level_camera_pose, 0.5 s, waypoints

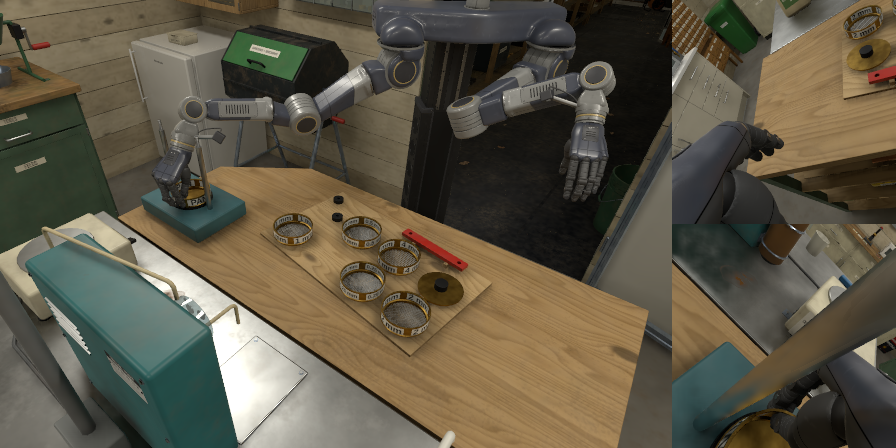R -391 641 923, 0 100 0, -45 0 -89, 0, tips 13 39 124, 22 49 125, 7 52 125, -10 43 56, -22 42 51. L 560 524 869, 0 100 0, 27 0 96, 96, tips 15 12 123, 21 -106 124, 4 -106 125, -13 -107 122, -28 -104 102. Base. Camera 1593, 1 61 79, 100 -2 0
R402660481500600500455500411000t500500500i500500500m500500500r500500500l500500500 L640631467500600500527500596096t500500500i500500500m500500500r500500500l500500500 B500500500

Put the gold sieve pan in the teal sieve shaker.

R402660481500600500455500411017t501487501i501516500m501513500r500499503l500498502
